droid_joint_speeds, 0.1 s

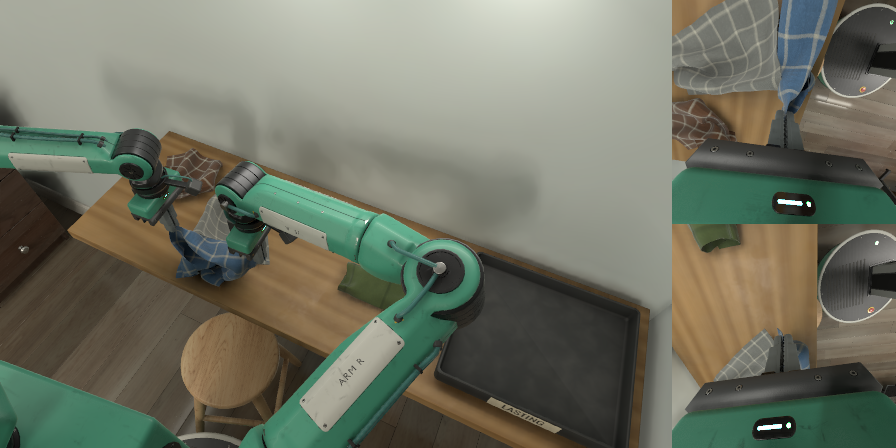R joints 111 30 -106 109 -74 80 -10, 521 -88 133, 0 0 -100, -100 8 0, 2. L joints 107 36 -101 109 102 -84 -23, 534 124 133, 0 -1 -100, -100 7 0, 3. Torso joints 578. Base. Camera 85 -393 927, 57 18 -80, 31 -95 0

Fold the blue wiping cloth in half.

[-0.04, 0.17, 0.07, 0.12, -0.07, -0.19, -0.01, 1.00, -0.04, 0.10, 0.06, 0.02, 0.04, 0.10, -0.05, 0.99, -0.001, 0.000, 0.000, 0.00]
